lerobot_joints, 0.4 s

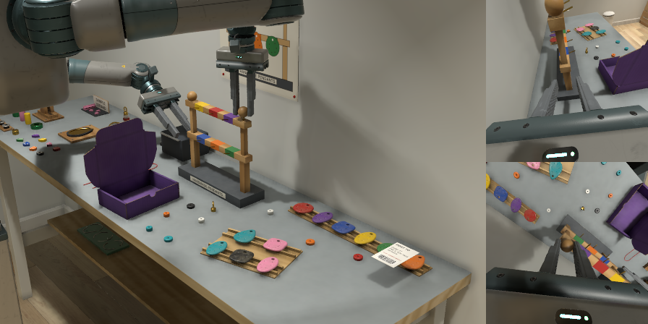R joints 94 22 -106 98 -89 75 -141, 598 -64 267, 0 0 -100, -59 81 0, 29. L joints 24 48 -39 85 -66 62 -84, 565 231 126, 10 -86 -50, -99 -12 0, 42. Torso joints 877. Base. Camera -295 -1435 826, 50 77 -40, 83 -55 -2
{"right_j1.pos": 94.1, "right_j2.pos": 22.1, "right_j3.pos": -105.9, "right_j4.pos": 98.2, "right_j5.pos": -88.5, "right_j6.pos": 75.2, "right_j7.pos": -140.8, "right_grip.pos": 23, "left_j1.pos": 24.4, "left_j2.pos": 48.3, "left_j3.pos": -38.8, "left_j4.pos": 85.2, "left_j5.pos": -66.5, "left_j6.pos": 61.7, "left_j7.pos": -83.7, "left_grip.pos": 33, "t1.pos": 877.2, "forward.pos": 0.0, "left.pos": 0.0, "turn_left.pos": 0.0}

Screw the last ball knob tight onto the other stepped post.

{"right_j1.pos": 93.3, "right_j2.pos": 21.9, "right_j3.pos": -106.3, "right_j4.pos": 98.0, "right_j5.pos": -89.5, "right_j6.pos": 74.7, "right_j7.pos": -140.6, "right_grip.pos": 18, "left_j1.pos": 24.5, "left_j2.pos": 48.3, "left_j3.pos": -38.8, "left_j4.pos": 85.3, "left_j5.pos": -66.5, "left_j6.pos": 61.7, "left_j7.pos": -83.7, "left_grip.pos": 33, "t1.pos": 877.2, "forward.pos": 0.1, "left.pos": -0.1, "turn_left.pos": 0.0}
